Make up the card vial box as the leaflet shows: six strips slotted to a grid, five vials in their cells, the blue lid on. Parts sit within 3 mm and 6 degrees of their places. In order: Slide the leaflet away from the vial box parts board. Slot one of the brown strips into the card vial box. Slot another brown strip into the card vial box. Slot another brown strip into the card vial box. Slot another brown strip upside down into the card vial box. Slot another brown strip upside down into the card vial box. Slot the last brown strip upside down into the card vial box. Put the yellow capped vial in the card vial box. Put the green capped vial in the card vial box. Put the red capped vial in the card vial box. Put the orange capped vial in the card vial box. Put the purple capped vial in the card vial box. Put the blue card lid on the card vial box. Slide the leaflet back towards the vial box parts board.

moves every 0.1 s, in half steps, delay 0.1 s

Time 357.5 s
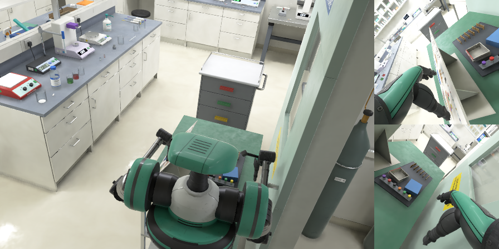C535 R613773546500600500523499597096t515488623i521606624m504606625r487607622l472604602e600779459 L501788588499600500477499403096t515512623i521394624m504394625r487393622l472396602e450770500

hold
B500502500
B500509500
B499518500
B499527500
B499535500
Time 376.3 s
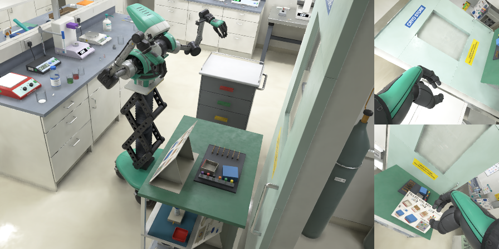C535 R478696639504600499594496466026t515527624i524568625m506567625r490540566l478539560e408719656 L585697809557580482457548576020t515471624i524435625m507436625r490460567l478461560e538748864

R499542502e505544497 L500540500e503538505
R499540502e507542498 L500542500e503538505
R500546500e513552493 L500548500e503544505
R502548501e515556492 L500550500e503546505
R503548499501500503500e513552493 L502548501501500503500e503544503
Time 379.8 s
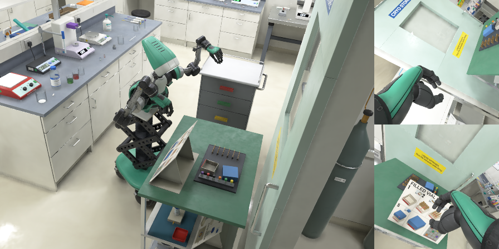C535 R493749628509599509594494465026t515527624i524568625m506567625r490540566l478539560e430776647 L585745809557580482457548576020t515471624i524435625m507436625r490460567l478461560e542793871

R616506477492500504500e583480490
R607498487488500505500e572474497
R585492495486500504500e558472501
R563490499488502505500e543476503
R540492500491502503500e526482504
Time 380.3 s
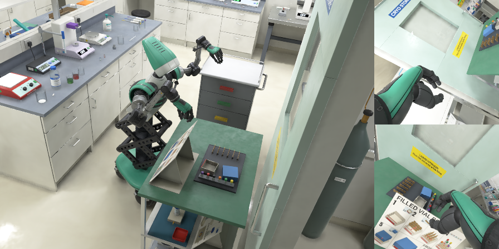C535 R522750621505600503594496467026t515527624i524568625m506567625r490540566l478539560e453770645 L585745809557580482457548576020t515471624i524435625m507436625r490460567l478461560e542794871

hold
R504498499
hold
hold
hold
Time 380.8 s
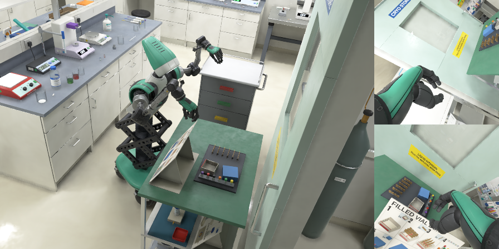C535 R526749621504600500594496466026t515527624i524568625m506567625r490540566l478539560e455769645 L585745809557580482457548576020t515471624i524435625m507436625r490460567l478461560e542794871

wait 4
R495518484493496502500
R490538465486492504500
R487560454482490505500
R487570454484490505500
R489566467488494505500
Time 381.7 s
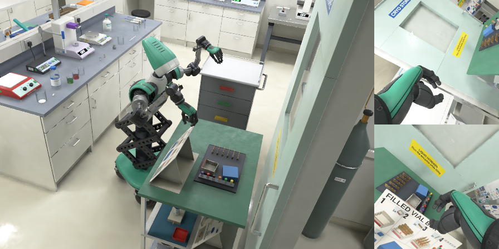C535 R524759614501599490596496472026t515527624i524568625m506567625r490540566l478539560e447774644 L585745809557580482457548576020t515471624i524435625m507436625r490460567l478461560e542794871

R495552482493496502500
R498528493
hold
R499500502
hold
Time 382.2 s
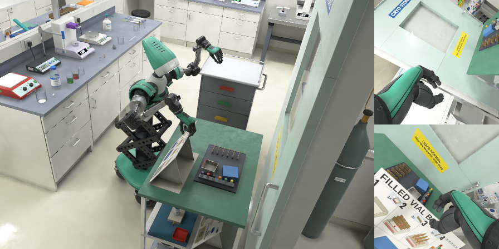C535 R523767610500599486597496474026t515527624i524568625m506567625r490540566l478539560e442776644 L585745809557580482457548576020t515471624i524435625m507436625r490460567l478461560e542794871

R500504500
R499518496
R500534494
R498540493502500501500
R498538493
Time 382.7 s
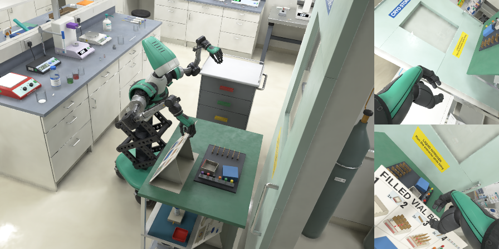C535 R523772609500599486597496474026t515527624i524568625m506567625r490540566l478539560e439777645 L585745809557580482457548576020t515471624i524435625m507436625r490460567l478461560e542794871

R499524496
hold
hold
hold
Rt500505500i500495500m500495500
hold
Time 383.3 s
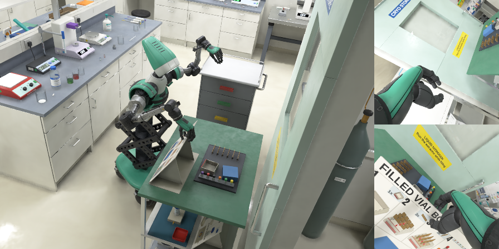C535 R523777609500599486597497474025t515527624i524567625m506567625r490540566l478539560e437778645 L585745809557580482457548576020t515471624i524435625m507436625r490460567l478461560e542794871

Rt500505500i500495500m500495500
Rt500505500i500494500m500495500
Rt500504500i500495500m500495500
Rt500504500i500494500m500494500
Rt500505500i500494500m500494500
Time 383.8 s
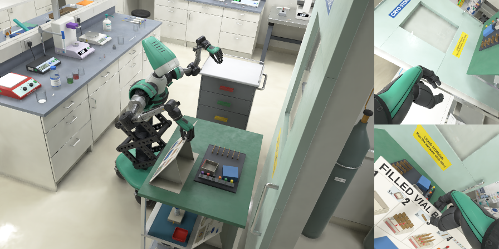C535 R523776608500599486597497474009t515534625i524558626m506558626r490540566l478539560e437778645 L585745809557580482457548576020t515471624i524435625m507436625r490460567l478461560e542794871

Rt499500500i500494500m500494500
Rt500502499i500497499m500499499
Rt501514495i498493497m500495497r500500498l500500499
Rt503528488i497488494m499490493r500500497l501500497
Rt504535483i496485493m499486492
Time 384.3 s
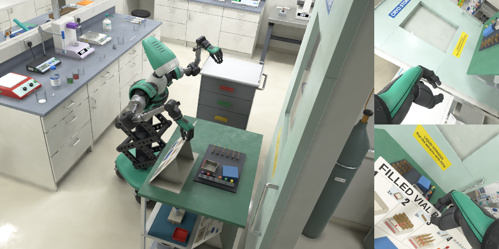C535 R523777608500599486596497474002t515537624i524553625m506553625r490540565l478539559e437778645 L585745809557580482457548576020t515471624i524435625m507436625r490460567l478461560e542794871

Rm498486491r500500497l501501497
Rm500485491r500500497
Rt505531484i497485493l500500498
Rr500500497l500500498
hold
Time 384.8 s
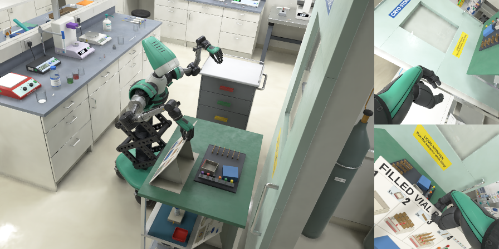C535 R523777608499599487596497474000t515539623i524553625m506552624r490540561l479540555e437778645 L585745809557580482457548576020t515471624i524435625m507436625r490460567l478461560e542794871

R493498489r500501497l500501498
R478496468
R461494442r500501498l500501498
R449496421
R445498408
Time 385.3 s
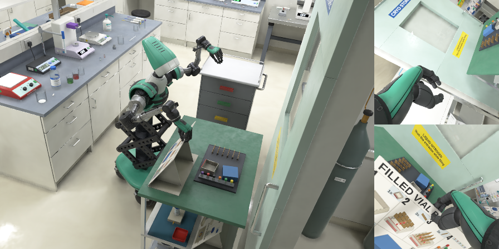C535 R519776602499599487596497474000t516539623i526553625m506552624r490541558l478541553e437778645 L585745809557580482457548576020t515471624i524435625m507436625r490460567l478461560e542794871

R447498400r500501499l500501499
R456498400
R464502401
R472502414r500502499
R481504433
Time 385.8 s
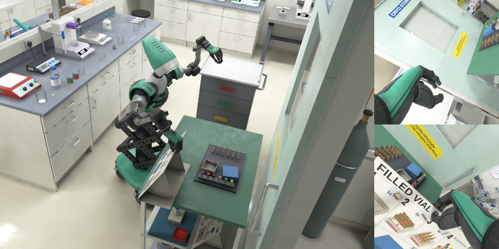C535 R505776575500599487596497474000t516539623i526553625m506552624r490542556l478542551e449773645 L585745809557580482457548576020t515471624i524435625m507436625r490460567l478461560e542794871

R488502459
R493500481
hold
L498498499
hold
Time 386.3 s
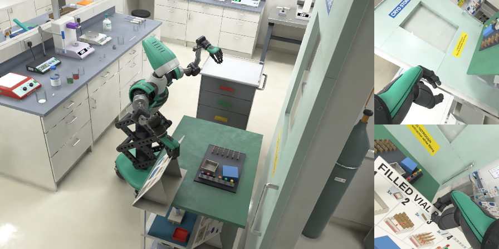C535 R503777568499599487596497474000t516539623i526553625m506552624r490543556l478542551e454769645 L585745809557580482457548576020t515471624i524435625m507436625r490460567l478461560e542794871

hold
R501500498
R501500496
hold
hold
hold
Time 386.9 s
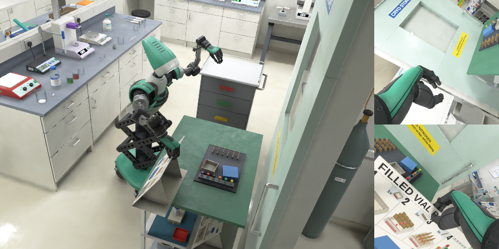C535 R503777567499599486596497473000t516539624i526553625m506553624r490543556l478542551e455768645 L585745809557580482457548576020t515471624i524435625m507436625r490460567l478461560e542793871

Rt502516494i497492497m499492496
Rt499500500i500499500m500499500
Rt500499500i500501500m500501500
Rt500499500i500501500m500502500
R498498499t500499499i500502499m500502499
Rt500498499i500502499m500502499
Rt499492500i501509500m500509500r500498504l501498502
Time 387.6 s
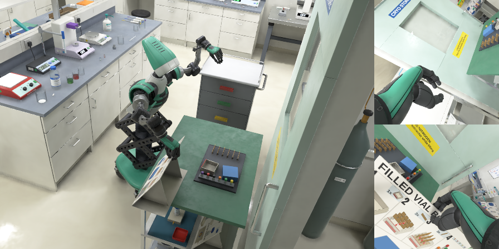C535 R503777567500599486596496474005t516536623i526556624m507556624r490543556l478542551e454768645 L585745809557580482457548576020t515471624i524435625m507436625r490460567l478461560e542793871

Rt499493501i499509501m500510501l500499502
Ri498506501m500507501r500498507l500499504
Rm500502500r500500504l500499503
Rr500500504l501497504
Ri499500500l501498503
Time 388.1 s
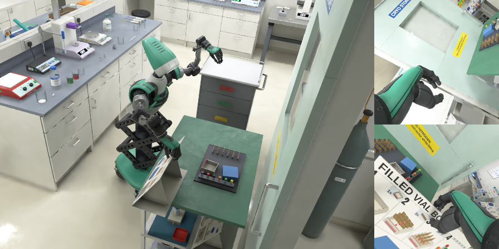C535 R503776567500599486596496474021t515529624i524564625m507565625r490541563l478540555e454768645 L585745809557580482457548576020t515471624i524435625m507436625r490460567l478461560e542793871

Rr500500502l501500504
Rr500500502l501500502
R508490509
R523476522r500499501
R531452541
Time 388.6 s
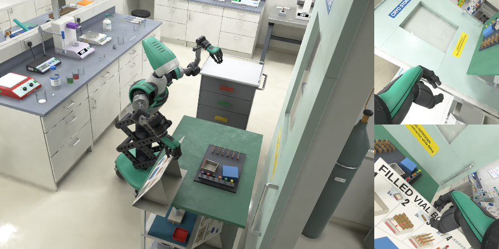C535 R504775568500599486596496474021t515529624i524564625m507564625r490541566l479539559e454768645 L585745809557580482457548576020t515471624i524435625m507436625r490460567l478461560e542794871

R527428561e495488503
R532414573499500502500e500482506
R548416576497500501500e516476509
R571422576493502502500
R586432575491502503500
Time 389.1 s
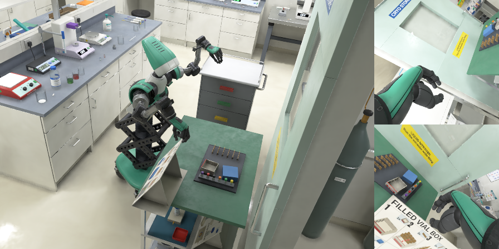C535 R514756585499599484596496474021t515529624i524564625m507564625r490540566l479538559e456765646 L585745809557580482457548576020t515471624i524435625m507436625r490460567l478461560e542793871

R593430573490502505500
R591432572490502505500
R592436575491502503500
R594444575489502503500
R598466576488502505500
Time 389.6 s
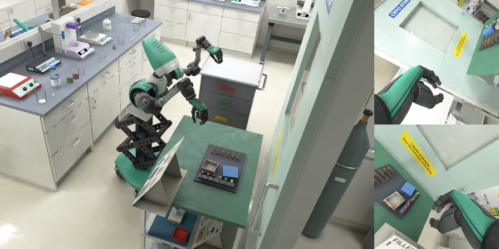C535 R538739603495597476596498472021t515529624i524564625m507564625r490540566l479538559e472754653 L585745809557580482457548576020t515471624i524435625m507436625r490460567l478461560e542793871

R602496578488502505500
R596536574489502503500
R585570564491502503500
R571594554493500502500e512560481
R563604547493500502500e502562482
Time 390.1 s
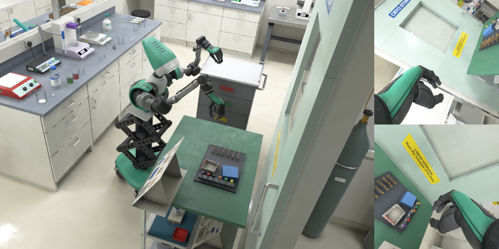C535 R563746622490594466595499470021t515529624i524564625m507564625r490540566l479538559e485755659 L585745809557580482456548576020t515471624i524435625m507436625r490460567l478461560e542793871

R555610544493502502500
R555612546495502503500
R557614545495500503500
R559612546496500501500
R557612545496500501500
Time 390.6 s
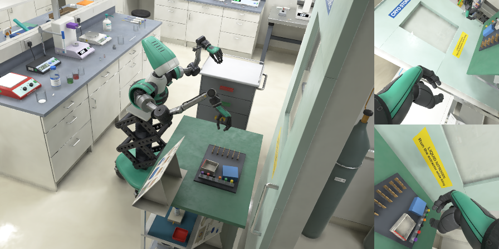C535 R580778635488591460595499469021t515529624i524564625m507564625r490540566l479538559e489774657 L585745809557580482456548576020t515471624i524435625m507436625r490460567l478461560e542794870

R555610544493500502500e527538513
R557610545493502502500
R557610545493502502500
R552606541
R542604534496500501500
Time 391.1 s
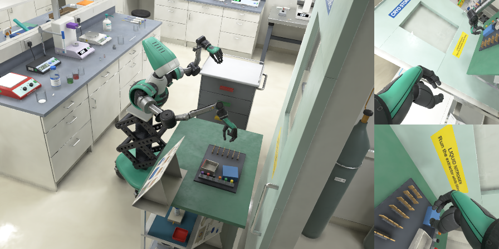C535 R595807646485588456595500468021t515529624i524564625m507564625r490540566l479538559e498784663 L585745809557580482456548576020t515471624i524435625m507436625r490460567l478461560e542793871

R528590523
R517568514
R506544506498500499500
hold
hold
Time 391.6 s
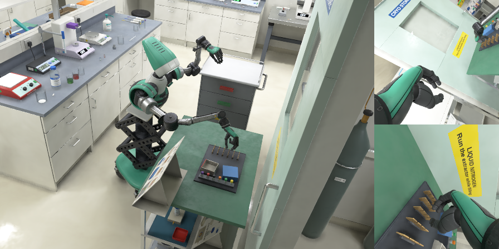C535 R599823649485587454595500468021t515529624i524564625m507564625r490540566l479538559e500791667 L585745809557580482457548576020t515471624i524435625m507436625r490460567l478461560e542793871

R498498499
hold
R499510497
R499526496
R499538496501500503500e499508502
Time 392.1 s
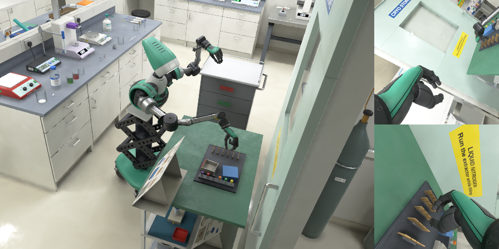C535 R599825649485587454595499468021t515529624i524564625m507564625r490540566l479538559e500792667 L585745809557580482457548576020t515471624i524435625m507436625r490460567l478461560e542793871

R499540496
R499530497
R498516499500502500500
Rm500501501
hold
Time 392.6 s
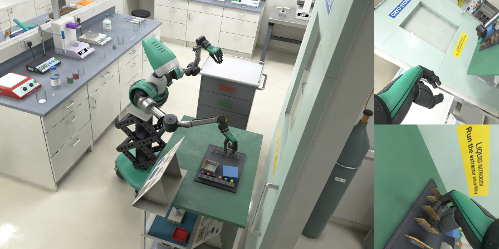C535 R599831649484587454594500467020t515529624i524564625m506563625r490540566l479538559e500794667 L585745809557580482457548576020t515471624i524435625m507436625r490460567l478461560e542793871

hold
Rt500503500i500497500m500498501
Rt500505500i500495500m500496500
Ri500495500m500495500
Rt500504500i500495500m500495500
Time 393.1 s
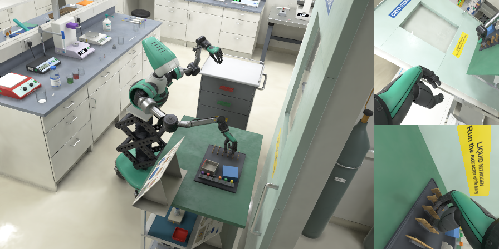C535 R599831648484588454594501467012t515533624i524560625m506559625r490540566l479538559e500794667 L585745809557580482457548576020t515471624i524435625m507436625r490460567l478461560e542793871

Rt500504500i500495500m500495500
Rt500504500i500495500m500495500
Rt500504500i500494500m500495500
Rt500504500i500495500m500496500
Rt500504500m500497500
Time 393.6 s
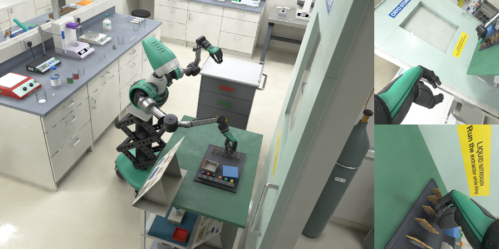C535 R599831648484588454594501467000t515538625i524553626m506553626r490540566l479538559e500794667 L585745809557580482457548576020t515471624i524435625m507436625r490460567l478461560e542793871

Rt500502499i499497499m500498499
Rt500507497i499496498m500497498r500500499l500501499
Rt501511496i498494497m499495497r500500497l500500498
Rt501511496l501500497
Rm500495497r500500497l501500497
R498498499t501507498i499495498m500496498r500500497
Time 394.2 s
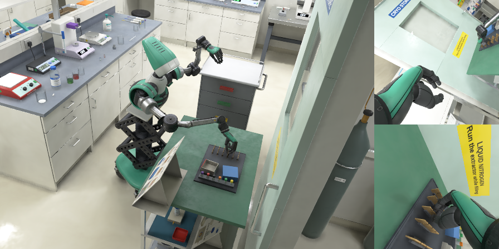C535 R599831648484588454594501467000t515539624i523552625m506552625r490540563l479539557e500794667 L585745809557580482457548576020t515471624i524435625m507436625r490460567l478461560e542793871

Rr500500497l500500498
R497498501r500500497l500500498
Rr500500497l500500498
hold
Rt501508497i499494498r499501498l500501499
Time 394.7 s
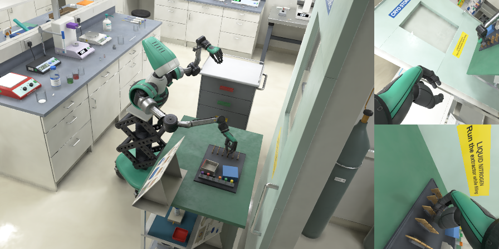C535 R599831648484588454594500467000t515539624i524553626m506552625r491540559l479539553e500794667 L585745809557580482457548576020t515471624i524435625m507436625r490460567l478461560e542793871

Rt501509497i499493498m500495498l500501499
R497494501t501510496m500494497
R497472501t501510497r500501499l500501499
R496448499i497492497
R486424490499500502500t500508497i498494497m499495497r500501499l500501499
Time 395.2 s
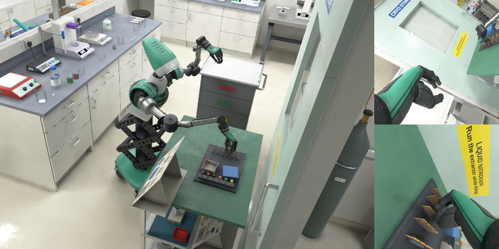C535 R599829648484588455594501467000t516540624i525553626m507552625r490541557l479540552e500793667 L585745809557580482456548576020t515471624i524435625m507436625r490460567l478461560e542793871

R472420477501500504500t500507498i498496498m499496498r500501499l500501499
R450430453501502509500r500502499
R429448432503504511500e454474459
R419454425502504513500e447476456
R417454424502504513500t501509497i499495498e447478461
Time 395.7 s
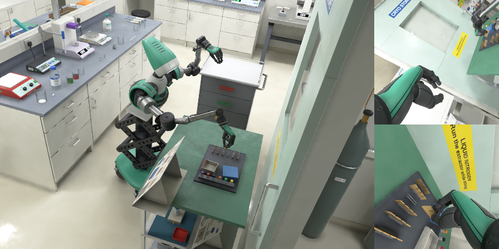C535 R586811637478587456594507466000t515539624i523552625m506552625r490543556l478542551e491785658 L585745809557580482457548576020t515471624i524435625m507436625r490460567l478461560e542793871

R418456426504504514500t501510496i499494498m500495497e454478467
R421458425503504516500
R423464417505504518500m499494497
R438478418506506523500t501507498i499496498m499496498
R479512439506506527500
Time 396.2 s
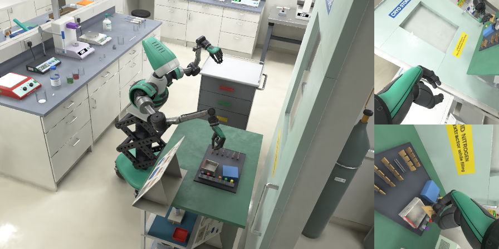C535 R565800617464584460591521463000t515539624i524552625m506552625r490543556l478542551e481780652 L585745809557580482457548576020t515471624i524435625m507436625r490460567l478461560e542793871

R526546464506506529500i499495498
R544560480504506526500t501510497m500495498
R540560493500504519500i499494498
R532556499500502513500
R525556499500502508500m499494497
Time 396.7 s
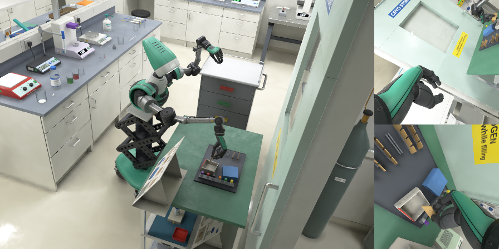C535 R569812610445576466582541460000t515539624i524552625m507552625r490543556l478542551e501778667 L585745809557580482456548576020t515471624i524435625m507436625r490460567l478461560e543793871

R516550501498500506500
R510540503
R504522501t501509497i498495498m499495497
Rt501507498i498496499m500496498
hold
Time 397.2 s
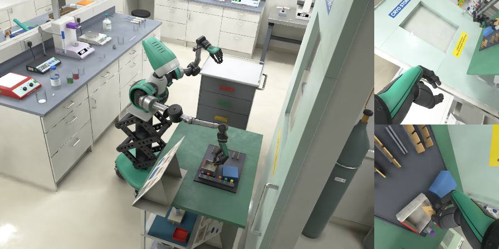C535 R572821610442574466580545460000t515539624i524552625m506552625r490543556l478542551e507779673 L585745809557580482456548576020t515471624i524435625m507436625r490460567l478461560e542793871

R502500501m500496498
R502500501
hold
hold
R503500499502498492500
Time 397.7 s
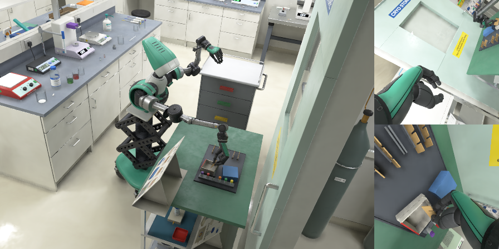C535 R572821610442574466580544460000t515539624i523552626m507552625r490543556l478542551e507779674 L585745809557580482457548576020t515471624i524435625m507436625r490460567l478461560e542793871

R503502497504494487500
R499504497
R498508499501498496500
R501508503
R502506501502502501500
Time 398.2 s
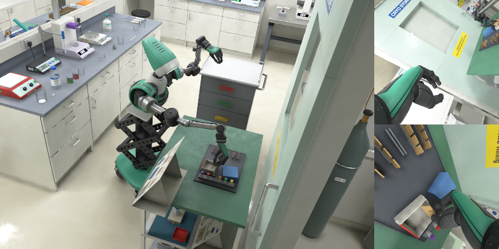C535 R572822609448578466584540463000t515539624i523552626m507552625r490543556l478542551e501782667 L585745809557580482457548576020t515471624i524435625m507436625r490460567l478461560e542793871

R502502501
R501500504
R499502502503500497500
R499502497508500494500
R497502495510500495500
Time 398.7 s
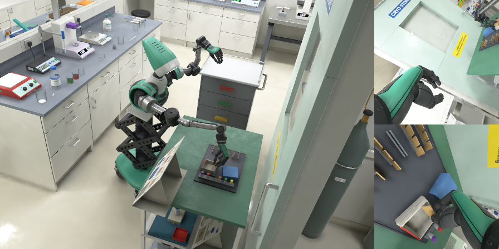C535 R573823610448579467584540463000t515539624i523552626m507552625r490543556l478542551e502782668 L585745809557580482457548576020t515471624i524435625m507436625r490460567l478461560e542793871

R499502497509500497500
R501502498
R503500499
R503500497
R503500497499498497500
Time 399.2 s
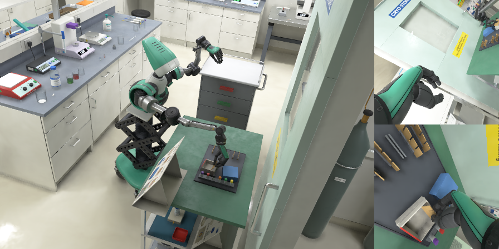C535 R573824609450582472585540465000t515539624i523552626m507552625r490543556l478542551e504780670 L585745809557580482457548576020t515471624i524435625m507436625r490460567l478461560e542793871

R501498498496500492500
R496498501494500486500
R493498502493500483500
R491498501491500481500t502509497e438522451
R491498503489502474500t502507497e427520452
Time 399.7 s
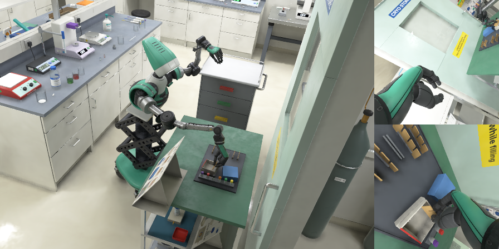C535 R573824609457585468588531464000t515539624i523552626m507552625r490543556l478542551e495785661 L585745809557580482457548576020t515471624i524435625m507436625r490460567l478461560e543793871

R487498507485502468500t502508497
R486500506483500466500t501509497m499495498
R486500506485500466500t501510497i499495498
R490500505491500476500t501511497
Rm500495497
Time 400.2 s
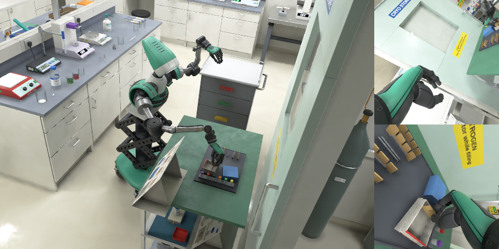C535 R571824610483588456592498462000t515539624i523552626m506552625r490543556l478542551e473792649 L585745809557580482457548576020t515471624i524435625m507436625r490460567l478461560e542794871

Rt501509497
Rt501507498i499496499m500496498
hold
Ri499496498
R500502500
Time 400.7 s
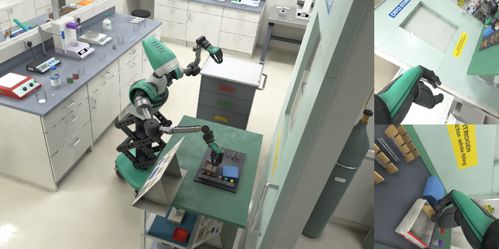C535 R571824610485588456592497462000t515539624i524552626m507552625r490543556l478542551e472792649 L585745809557580482457548576020t515471624i524435625m507436625r490460567l478461560e542793871

R499508502499500497500
R497514501498500493500
R496516501498500493500
R497512501497500495500
R498506499499500497500
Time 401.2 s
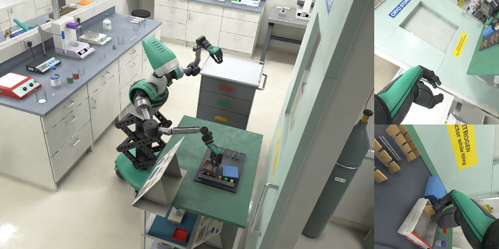C535 R571827610488588454592493462000t515539624i524552625m507552625r490543556l478542551e470794649 L585745809557580482457548576020t515471624i524435625m507436625r490460567l478461560e542793871

hold
R500500500
hold
hold
Rt500496500i500502500m500503500
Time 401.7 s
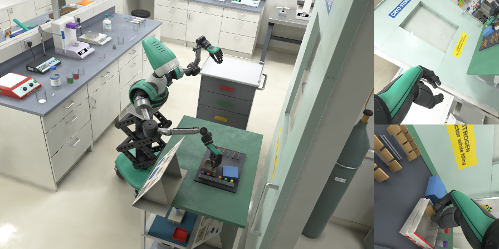C535 R571828610489588454592492462000t515539624i524552625m507552626r490543556l478542551e470794649 L585745809557580482457548576020t515471624i524435625m507436625r490460567l478461560e542793871

Rt501498499
Rt501498499i500503500m501503500
Rt500496499m501503500l500500501
Rt499497500i499503500m499503500
Rt499498501m499502500
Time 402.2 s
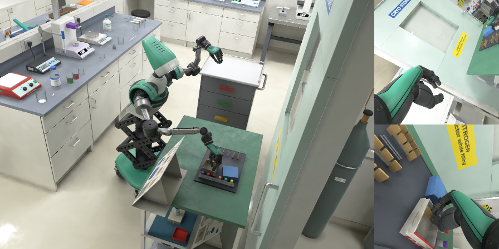C535 R571828610489588454592492462006t516535623i524555625m507556625r490543556l478542551e470794649 L585745809557580482457548576020t515471624i524435625m507436625r490460567l478461560e542793871

Ri499502500l501500500
Ri499501500m499501500
hold
Ri499501500
Rm499500500
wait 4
R501500498
hold
hold
hold
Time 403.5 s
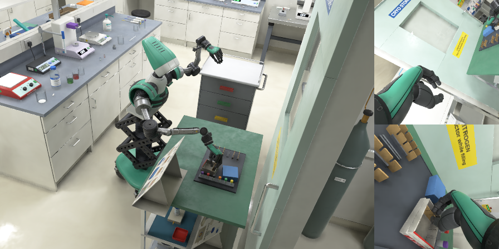C535 R571828610489588454592492462009t515534624i521558625m505558625r490543556l478542551e470794649 L585745809557580482457548576020t515471624i524435625m507436625r490460567l478461560e542793871

R499474502t500495500i502508500m502506500r500497510l501497508
R505448506i503509500
R531444528502498501500i502506500
R558458556506496502500i501501500m500502500
R580476579507496504500
